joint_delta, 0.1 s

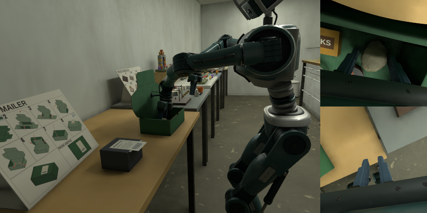R joints 111 55 -123 122 -100 68 -100, 420 -240 134, 20 -5 -98, -22 -98 0, 20. L joints 84 4 -113 66 82 -62 65, 549 -1 18, 21 0 -98, -4 -100 -1, 62. Torso joints 401. Base. Camera 142 1129 393, 33 -91 -24, -94 -33 -6

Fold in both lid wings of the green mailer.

R493484510503454464481535 L529512513529512477504500 B500500500
